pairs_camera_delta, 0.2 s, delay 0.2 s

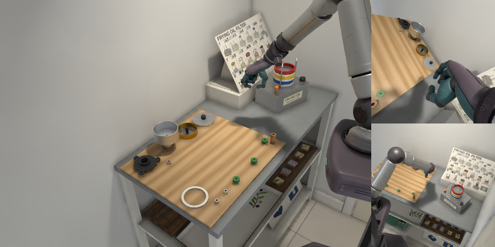R 293 -150 1337, 9 80 59, -97 -7 23, 9, tips 18 30 106, 18 65 108, 7 44 74, -10 40 66, -22 40 60. Base. Camera 1769, -8 -81 -59

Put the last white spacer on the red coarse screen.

position x=-53 y=+84 z=-47 rotation rx=-1.8 ry=-15.9 rz=-11.1 thumb thumb_x=+0 thumb_y=+0 thumb_z=+0 index index_x=-1 index_y=+0 index_z=+0 middle middle_x=+0 middle_y=+0 middle_z=+0 ring ring_x=+0 ring_y=+0 ring_z=+0 little little_x=+0 little_y=+0 little_z=+0 | base forward=+0 left=+0 turn_left=+0.0
